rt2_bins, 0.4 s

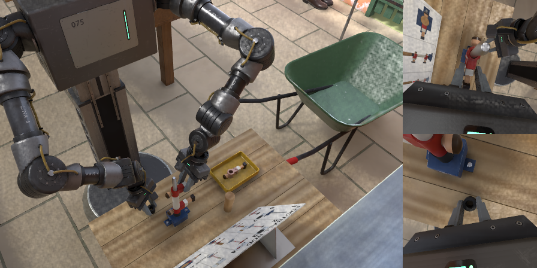R 421 -68 19, 25 14 -96, 48 -88 0, 28. L 498 34 194, 0 -38 -93, -100 -2 0, 25. Base. Camera 996 -277 1169, -51 38 -77, 58 81 2

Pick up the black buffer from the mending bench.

0 128 128 128 128 128 128 255 128 128 128 128 128 128 148 128 128 128
